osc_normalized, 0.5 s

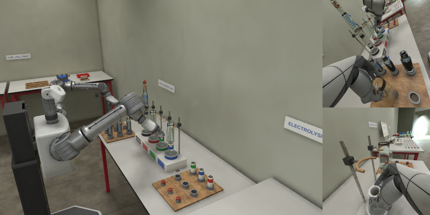R 700 -65 178, 64 6 -77, 10 -100 1, 21, tips 14 24 134, 17 73 135, 7 48 68, -11 46 60. L 538 465 174, 0 0 -100, -58 81 0, 42, tips 14 -21 134, 25 -79 136, 7 -79 135, -11 -44 71. Base. Camera 13 -1412 924, 43 83 -35, 89 -46 -2

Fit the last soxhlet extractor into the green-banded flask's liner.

[0.002, -0.007, -0.087, 0.000, 0.000, 0.000, 0.89, -0.003, -0.006, 0.000, 0.000, 0.000, 0.000, 0.000, 0.000, 0.000, 0.000, 0.000, 0.000, -0.002, 0.000, -0.004, 0.000, 0.000, 0.000, 0.57, 0.006, -0.098, -0.023, -0.004, 0.047, -0.010, 0.000, 0.043, -0.016, 0.000, -0.001, -0.015, 0.000, 0.000, 0.000]
